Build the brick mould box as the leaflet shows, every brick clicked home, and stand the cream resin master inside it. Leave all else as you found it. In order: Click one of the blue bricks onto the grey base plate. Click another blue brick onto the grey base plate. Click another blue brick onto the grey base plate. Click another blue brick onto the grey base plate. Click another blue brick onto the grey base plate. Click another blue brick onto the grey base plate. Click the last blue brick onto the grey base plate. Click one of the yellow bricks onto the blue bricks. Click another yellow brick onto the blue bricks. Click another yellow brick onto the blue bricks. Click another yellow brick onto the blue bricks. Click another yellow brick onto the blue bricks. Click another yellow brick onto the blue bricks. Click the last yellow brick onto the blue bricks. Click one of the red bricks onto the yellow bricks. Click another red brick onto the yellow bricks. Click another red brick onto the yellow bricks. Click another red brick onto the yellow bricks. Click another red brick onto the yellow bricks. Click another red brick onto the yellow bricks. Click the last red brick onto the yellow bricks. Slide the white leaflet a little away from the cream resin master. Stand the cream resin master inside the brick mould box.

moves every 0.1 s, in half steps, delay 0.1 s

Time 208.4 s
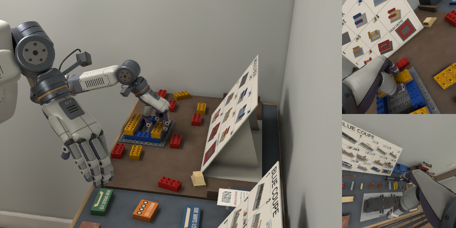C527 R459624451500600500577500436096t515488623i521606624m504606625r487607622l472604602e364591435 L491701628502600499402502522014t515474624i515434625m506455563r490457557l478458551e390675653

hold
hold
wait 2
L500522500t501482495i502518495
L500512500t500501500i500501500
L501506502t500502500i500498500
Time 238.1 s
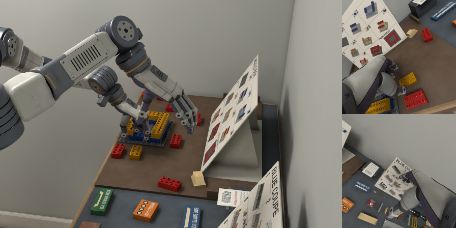C527 R496624496500600500598500482096t515488623i521606624m504606625r487607622l472604602e422591435 L473697603500600500401500511026t515482625i515424626m506457574r490460566l479461560e387662661

L500514500
hold
hold
L501516502
L501530502
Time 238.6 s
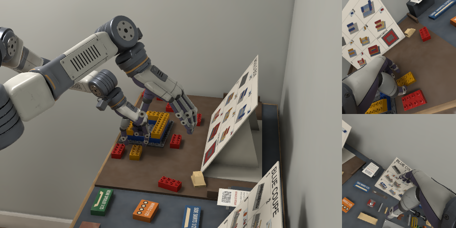C527 R496624496500600500598500482096t515488623i521606624m504606625r487607622l472604602e422591435 L473700603500600500401500512026t515482625i515424626m506457574r490460566l479461560e386663660

L501536502
L500532500t499494500i500506500
L502522499
L500512500i500506500
hold
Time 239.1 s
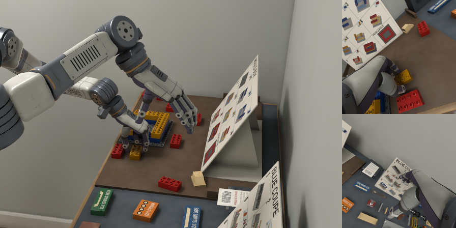C527 R496624496500600500598500482096t515488623i521606624m504606625r487607622l472604602e422591435 L473707603500600500401500512019t515478625i515429626m506457574r490460566l479461560e385666658

L500502500t501490498i501510498m500500499r500500499l500500499
Lt500496500i500503500m500499500r500500501l500501500
Lt501490498i501510498m500499499r500500499l500500499
Lt502483495i503517495m500500497r500500497l500500498
Lt502481494i503519494r500500497l501500497
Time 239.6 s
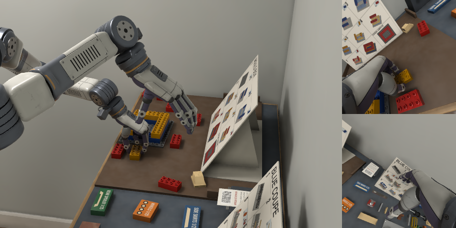C527 R496624496500600500598500482096t515488623i521606624m504606625r487607622l472604602e422591435 L473707603500600500401500512015t515475625i515432626m507456573r490460565l479461559e384666658

Lt501486496i502514496m500500497r500500497l501499497
L500494500t501488497i501512497m500500497r500500497
L500466500m500500497l501499498
L501438502m500500497r500500497l500500498
L502442506500492500500t501488497m500500497l500500498
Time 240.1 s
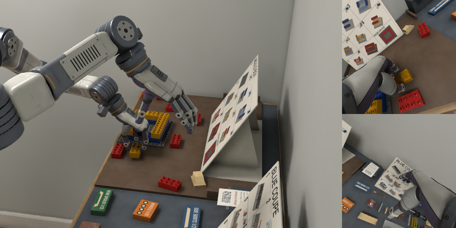C527 R496624496500600500598500482096t515488623i521606624m504606625r487607622l472604602e422591435 L473703603500600500401500512014t515474624i515433625m507457568r490460561l479460555e385665659

L500462510498482501500m500500497r500499497l500500498
L503474516498472501500
L505476519500466500500t501489497i501511497m500499498r500499498l500499498
L505476519500462500500
L503476520500462500500m500499498r500499499
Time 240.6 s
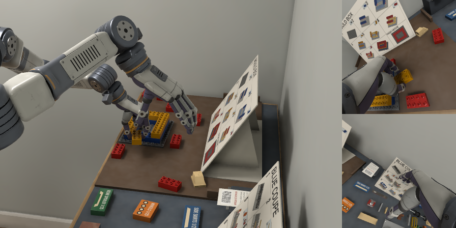C527 R496624496500600500598500482096t515488623i521606624m504606625r487607622l472604602e422591435 L474694606500600499400500491015t515474624i515433625m507456564r490459557l478459552e388664659

L505482522500462500500t501487497i502512497l500499499
L505490522500462500500t501486497i502514496r500499499
L505496522501462502500t501485497r499499499
L505498522501462502500i502514496r499499499
L505498522501462502500r500499499
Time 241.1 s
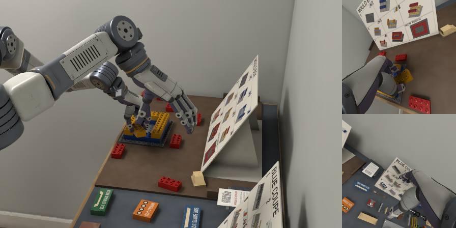C527 R496624496500600500598500482096t515488623i521606624m504606625r487607622l472604602e422591435 L475690612500600499409500458015t515474624i515433625m507455563r490458556l478458551e392669654

L506500521500462500500t501487497i502513497
L505500522502462499500t501488497i502511497r500499500e519510482
L505500522502462499500t501490497i502510497
L505500522501462502500t500491498i501509498
L505500519500462500500i501509498
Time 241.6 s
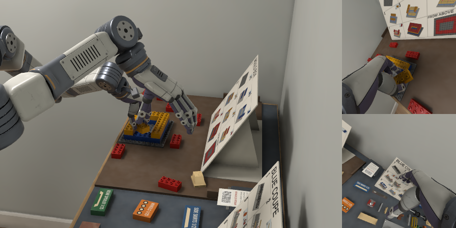C527 R496624496500600500598500482096t515488623i521606624m504606625r487607622l472604602e422591435 L476690617501600500428500430015t515475624i515433625m507455563r490457556l478458551e396672649

L505502519500462500500t501486497i502513497e522506482
L507502518500462500500t502483496i503517495e531474513
L508500519500464500500e546416558
L506502523500462500500t501484496i502516495e552388571
L503502526501462502500t501485496i502515496e543396557
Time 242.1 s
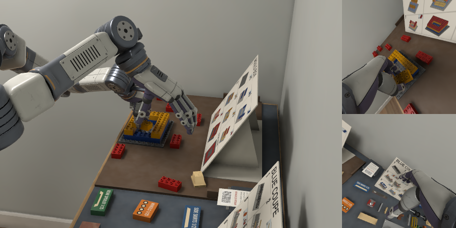C527 R496624496500600500598500482096t515488623i521606624m504606625r487607622l472604602e422591435 L478691622501600500455501411015t515474624i515433625m507455563r490457556l478458551e404667650

L502504522498466501500t501486496i502514496e535422531
L503502516498472501500e527444517
L502504512498478501500t501486497e519462511
L501512507500488500500e509482505
L500518503t502484496i502516495
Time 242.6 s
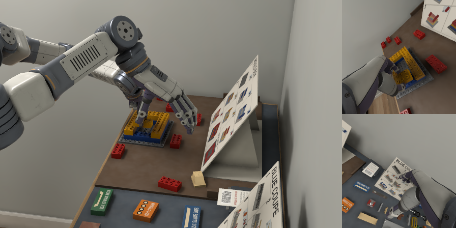C527 R496624496500600500598500482096t515488623i521606624m504606625r487607622l472604602e422591435 L478692627501600500479500402015t515474624i516433625m507455563r490457556l478458551e412649659

L500516500i502516496
Lt502485496i502515496
Lt501485496i501514496
Lt501487497i501513497
Lt501488497i502512497
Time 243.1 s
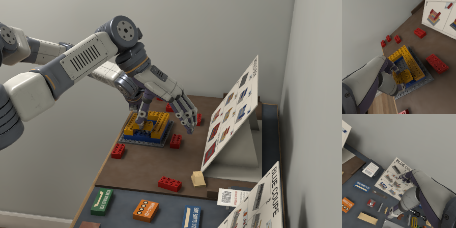C527 R496624496500600500598500482096t515488623i521606624m504606625r487607622l472604602e422591435 L478694627501600500479500402015t515474624i515433625m507455563r490457556l478458551e412648659

L499500498499500496500t501489498i502511498
L497504500497498487500t501491498i502510498
L497506500497498484500i501509498
L497510500t500493499i500508498
L498508501499500496500t500494499i500506498m500500502r500501501l501500501
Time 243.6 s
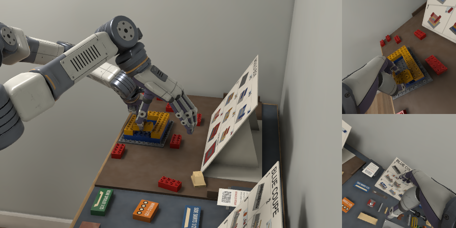C527 R496624496500600500598500482096t515488623i521606624m504606625r487607622l472604602e422591435 L478695627508600499480501402015t515475624i515433626m507455563r490457556l478458551e410648661

L496506501t500495499i500505499m500500503r500501502l501501502
L494502502500502503500t500496499i501504499m500501504r500501503l501501503
L497502500501502507500t500493499i501506499r500501503
L500504500503500510500t500492498i501508498r500500501
L503508500504500515500t500489498i501510498m500499499r500500499l500500499
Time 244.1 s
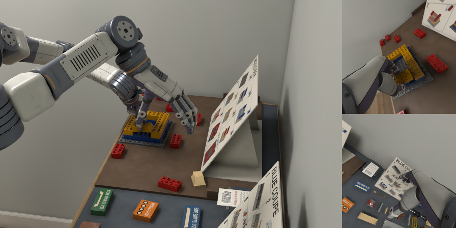C527 R496624496500600500598500482096t515488623i521606624m504606625r487607622l472604602e422591435 L477696627506600499479500402015t515475625i515433625m507456566r490458559l479459554e409648661

L503510500504500515500i501511497m500499498r500499498
L503512500r500499497l500499498
L500510500t501490498m500499498
L500506500t501491498i502509498l500499499
Li502508498
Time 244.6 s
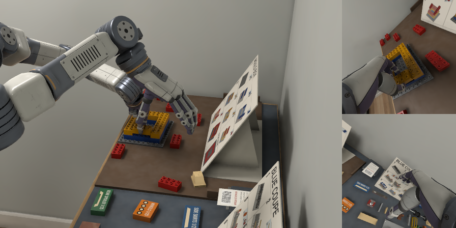C527 R496624496500600500598500482096t515488623i521606624m504606625r487607622l472604602e422591435 L477699627499600501479501402016t515475625i515433625m507455564r490457557l478458552e412650658

Li501508498
hold
Lt501489497i501510497
L499502498498498501500m500500499
L497504497
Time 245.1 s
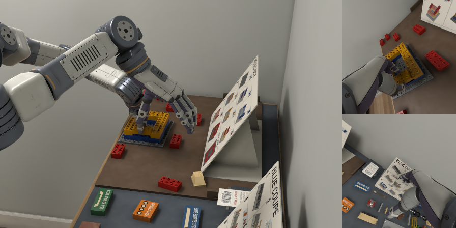C527 R496624496500600500598500482096t515488623i521606624m504606625r487607622l472604602e422591435 L477699627499600501479501402016t515475624i515433625m507455563r490457556l478458551e412650658

L500506497t501486497i502514497
L500508500t502480494i503520494
L501508507t502478494i503521494
L503504513t501480495i503520494
L502504506t501482495i502517495l500500499
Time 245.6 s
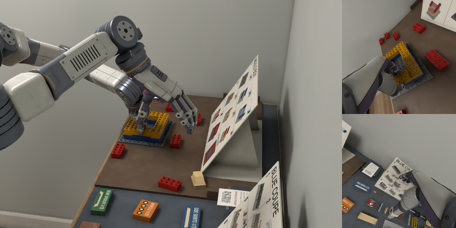C527 R496624496500600500598500482096t515488623i521606624m504606625r487607622l472604602e422591435 L477700627499600500480500402015t515475624i515434625m507455563r490457556l478458551e412651658

L499506496t502478494i503519494
L498510494t503466487i505529487m500500501l501500500
L497516497t504463485i506533485
L499526498500500503500i506535484
L500536500
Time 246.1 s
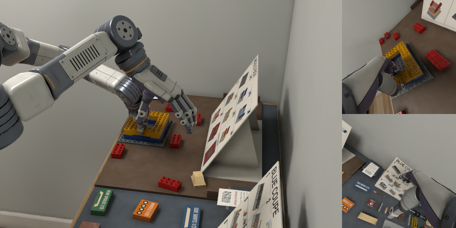C527 R496624496500600500598500482096t515488623i521606624m504606625r487607622l472604602e422591435 L477701627499600501481500402014t515473624i516434625m507455563r490457556l478458551e412651658

L500536500m500500499
hold
hold
L499518498t504472490i505527490
L499512498t501490498i501510498
L500506500t500501500i499499500
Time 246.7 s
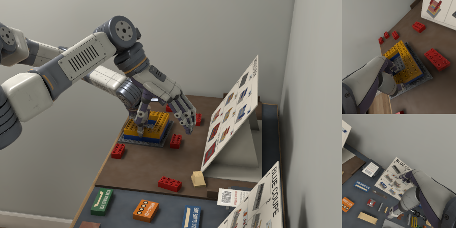C527 R495624496500600500598500482096t515488623i521606624m504606625r487607622l472604602e422591435 L477702627499600501481501402014t514473624i516434625m507455563r490457556l479458551e412652657

L503496500t498504500i496498500
L500472500t499505500i499496500
L500448503500502500500t500509500i499491500m500501505r500501502l500502502
L504450517500510500500t501507500m500501506r500502506l501503503
L506470536501520502500t501504500i500496499r500501504l500501504e484456531
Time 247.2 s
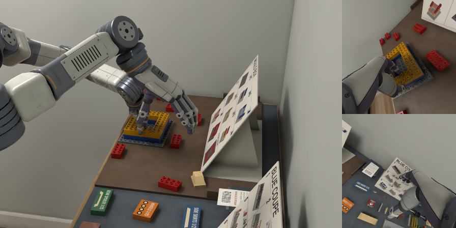C527 R496624496500600500598500482096t515488623i521606624m504606625r487607622l472604602e422591435 L478697627498600500480500402022t514479624i515428626m507455563r490457557l479458551e412650658

L512484557501528502500m499500506r500501503l500501503e470444542
L515488570501534504500t500499500i500501500m499500505r500500502e461436547
L516490577501538504500m500501505l500500502
L516490577503540503500r500500502l500500502
L516492577503540503500r500500502
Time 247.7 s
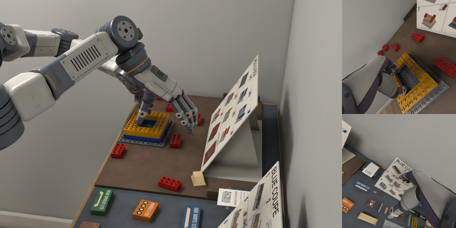C527 R496624496500600500598500482096t515488623i521606624m504606625r487607622l472604602e422591435 L480692641495600502457500410027t515483624i515424625m506456573r490459562l478461556e405637668

L516494577503540503500m500500501r500500502l500500502
L517494579503540503500r500500502
L517496579504540502500l501500502
L516498577504538502500r500501501
L514500578504540502500r500501501
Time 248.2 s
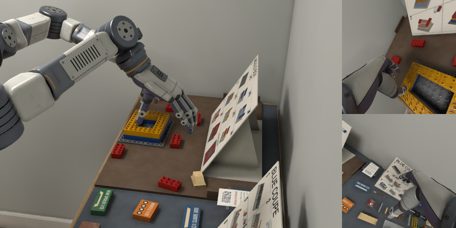C527 R496624496500600500598500482096t515488623i521606624m504606625r487607622l472604602e422591435 L484691662493600507428500431027t515482624i515424625m506457574r490459565l478461559e395620674

L517502579504540502500
L517506579504540502500
L516508577503540500500
L514508578503540500500
L514510578506540501500
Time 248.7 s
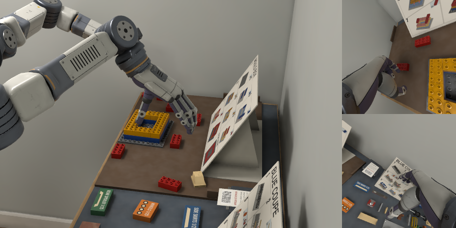C527 R496624496500600500598500482096t515488623i521606624m504606625r487607622l472604602e422591435 L487692682494599512409499460027t515482624i515424625m506457574r490460566l479461559e391612675

L515510580506540501500
L516512577506540501500
L516512577504538499500
L515514573506536498500
L514514568506536498500
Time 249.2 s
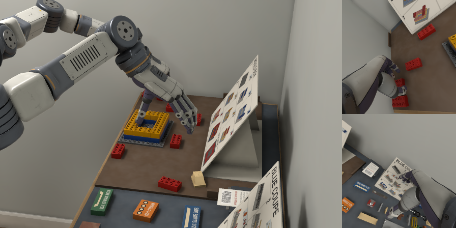C527 R496624496500600500598500482096t515488623i521606624m504606625r487607622l472604602e422591435 L491694702498599517400499492027t515482624i515424625m506457574r490460566l479461559e393617675

L509514557506532501500
L507512543504524499500
L504516525503514500500
L502520509
L500516500
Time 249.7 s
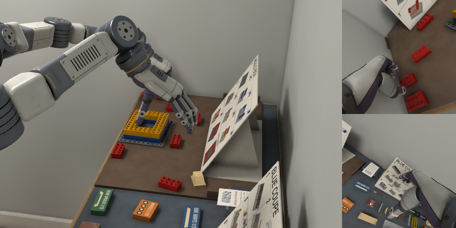C527 R496624496500600500598500482096t515488623i521606624m504606625r487607622l472604602e422591435 L493698715503598520401500515027t515482624i515424625m506457574r490460566l479461559e401631671

hold
hold
hold
L499514506502502499500
L501528507
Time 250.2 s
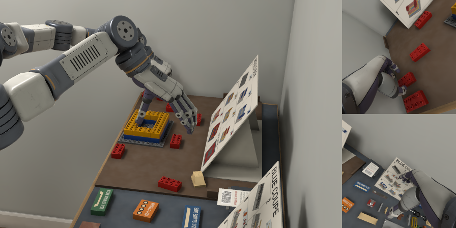C527 R496624496500600500598500482096t515488623i521606624m504606625r487607622l472604602e422591435 L493700715503598520401500516027t515482624i515424625m506457574r490460566l479461559e402632670

L501536507
L501532507t500495500i500506500
L501522504
L501512502i500506500
Lt500496500i500505500
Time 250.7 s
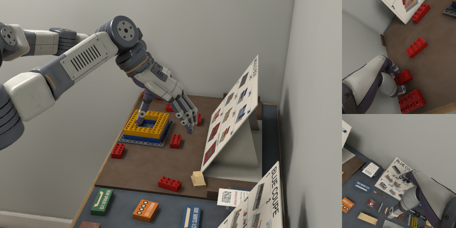C527 R496624496500600500598500482096t515488623i521606624m504606625r487607622l472604602e422591435 L493707717504598520401500517020t515478624i515429626m506457574r490460566l479461559e405637667

Lt500497500i500504500
Lt500496500
Lt500499500
Lt501488497i502514496m500500498r500500499l500500499
Lt502477493i504525491m500500497r500500497l500500497
Lt502475492i504526490m500500497
L500494500t502477493i504524492m500500497r500500497
L500466500t502478494i504522493m500500497r500500497l501499498
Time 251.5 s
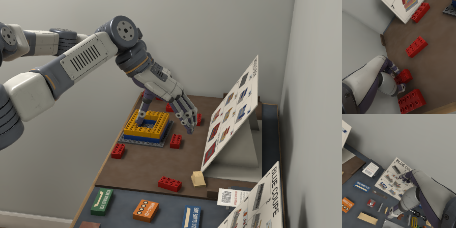C527 R496624496500600500598500482096t515488623i521606624m504606625r487607622l472604602e422591435 L493707717504598521401500517014t515475624i515434625m507457572r490460564l479461557e405638667

L499438498t502480494i504521493m500500497l501499498
L491434479t502482495i502518494m500500497r500500497l501499498
L482450453500502500500t501485496i500516495m500500497r500500497l500500498
L472464427t501486497i500514496m500500497l500500498
L468468413500502500500t502488497i501513496m500500497r500499497l500500498
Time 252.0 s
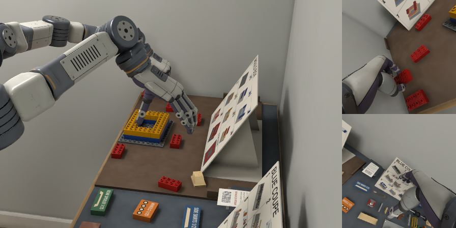C527 R496624496500600500598500482096t515488623i521606624m504606625r487607622l472604602e422591435 L492696713504598521401500517014t515475624i516434625m507457567r491460560l479460554e397627673

L462472402t502489497i502511497m500500497l500499498e469380509
L462476398497502500500t501490498i501509498m500499498e478392498
L461480400497502500500t500491498r499499499l500499499e487404490
L464484404498504501500t501487497i502512497m500499499l500499499e504404479
L473490424r499498499e517422476
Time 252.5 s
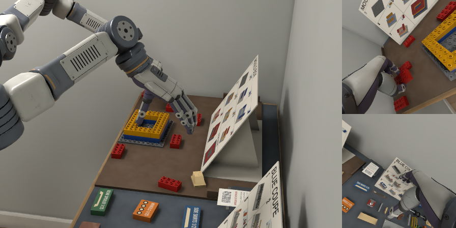C527 R496624496500600500598500482096t515488623i521606624m504606625r487607622l472604602e422591435 L483689689504598521402500518016t516476624i515434625m507456563r491459557l479459552e390598674

L483494447t501487497e522442477
L489496460e521456478
L488498466e519462479
L486496463498502501500e495486497
L482496455e461520518
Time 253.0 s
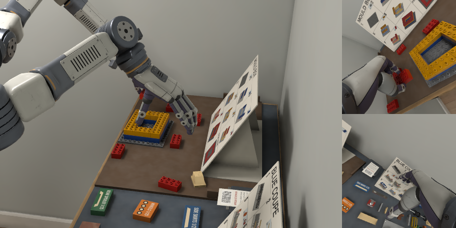C527 R496624496500600500598500482096t515488623i521606624m504606625r487607622l472604602e422591435 L478687675504598521402500520016t516476624i515434625m507455563r490457556l478458551e395582668

L476498438e441540529
L471500428e452536523
L476500435500502500500
L484504451500502500500
L492516473
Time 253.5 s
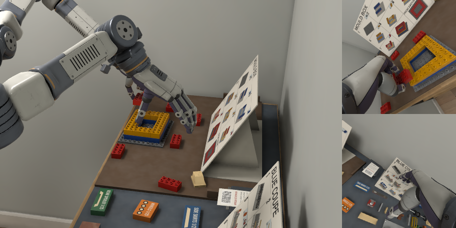C527 R496623496500600500598500482096t515488623i521606624m504606625r487607622l472604602e422591435 L473686660504598521402500521016t516476624i515434625m507455563r490457556l478458551e385588672

L497520493
L498514501
hold
L500500500
hold
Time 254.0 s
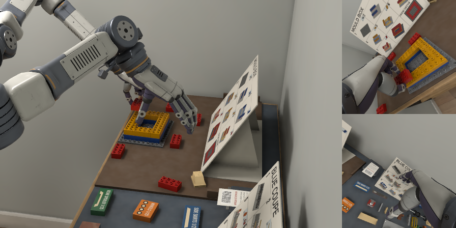C527 R496624496500600500598500482096t515488623i521606624m504606625r487607622l472604602e422591435 L472689657504598520402500521016t516476624i515434625m507455563r490457556l478458551e384591674

hold
L502506499
L503514495
L503522495
L500524497
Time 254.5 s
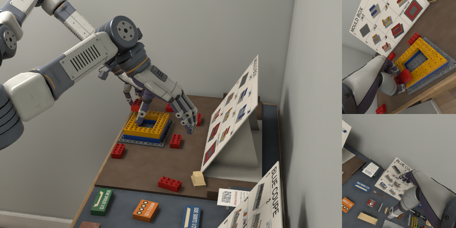C527 R496624496500600500598500482096t515488623i521606624m504606625r487607622l472604602e422591435 L472691656504598520402500521016t516476624i515434625m507455563r490457556l478458551e385593674

L500522500
L500518500500502497500
L502512506
L503504513
L498502507
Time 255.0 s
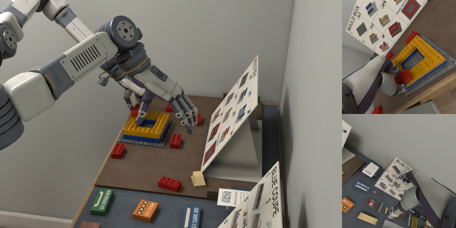C527 R496624496500600500598500482096t515488623i521606624m504606625r487607622l472604602e422591435 L472695656506598520403501522016t516476624i515434625m507455563r490457556l478458551e385597675

L492502491
L496504488
L502506499t501485497i502515496
L503508503t502474492i504525491m500500501r500500501l500501501
L503512503t504464486i506534484
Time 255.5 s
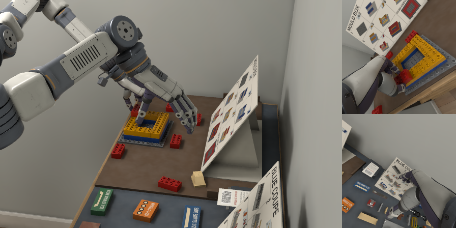C527 R496624496500600500598500482096t515488623i521606624m504606625r487607622l472604602e422591435 L472696656506598521402501522015t515475624i515434625m507455563r490457556l478458551e385597675

L503524503i506534484
L503534503t504464485r500499499l500500499
L501536502500500503500t504464486i506534484m500500499
hold
hold
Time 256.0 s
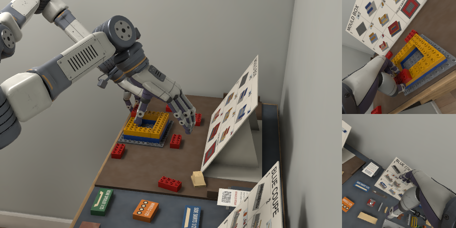C527 R495623496500600500598500482096t515488623i521606624m504606625r487607622l472604602e422591435 L472697656506598521402502522014t515475624i515435625m507455564r490457556l478459551e386599675

hold
hold
L503518503t502477493i503521492
L503512503t500496499i500504499
L503506503t500502500i500498500
L500496503t500503500i500496500
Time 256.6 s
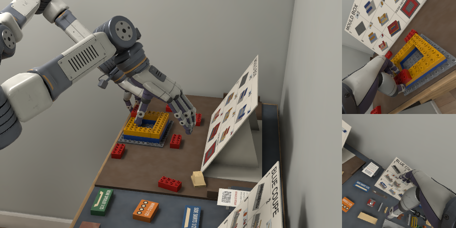C527 R496624496500600500598500482096t515488623i521606624m504606625r487607622l472604602e422591435 L472697656506598521402501522016t514476624i515436625m507455563r490457556l478459551e386599675

L500474503t500506500i500491501m500500502r500501501l500501501
L504452505t500501500i500495501m500501504r500501502
L514450517497500500500t500504500i500493500m500500506r500503504l501502505
L528466532494500502500t501502500i500495500m500500506r500502506l501500504
L541482544493498503500m500500506r500501504l501501503e531476488
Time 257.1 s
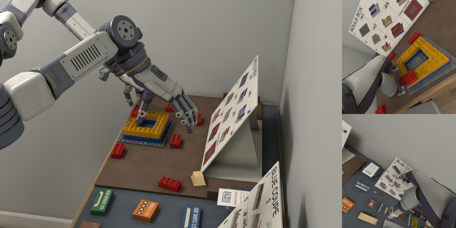C527 R496624496500600500598500482096t515488623i521606624m504606625r487607622l472604602e422591435 L473690658505598520402501522024t514481624i515428625m507456566r490458558l478460552e385592674

L548488551491498502500m499501505r500500502l501500502e528498493
L551492554491498502500r500500502l500500502e512532506
L556492563490500500500m500500502l500500502
L559500568488500502500r500500502
L565518568488500502500r500500502l501500502
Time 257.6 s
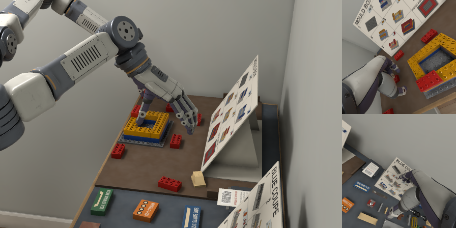C527 R496624496500600500598500482096t515488623i521606624m504606625r487607622l472604602e422591435 L485687671503599513402500521028t515483624i515424625m506457573r490460563l478460557e390596674

L562534568490500503500m500500501r500500502
L559540568491498502500r500500502
L552536561491498502500l500500501
L542532549493498501500
L529528533496500501500
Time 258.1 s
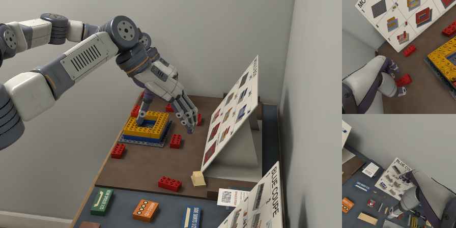C527 R496624496500600500598500482096t515488623i521606624m504606625r487607622l472604602e422591435 L499694687501600502402500520028t515483624i515424625m506457574r490460566l479460559e399630672

L515528516
L505524506
hold
hold
hold
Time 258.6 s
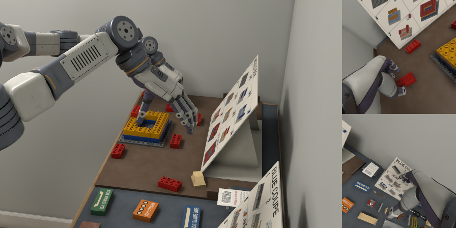C527 R496624496500600500598500482096t515488623i521606624m504606625r487607622l472604602e422591435 L503700691500600500402500520028t515483624i515424625m506457574r490460566l478461559e407639666

L500500500
L500502500
L500512500
L500524500
L500534500
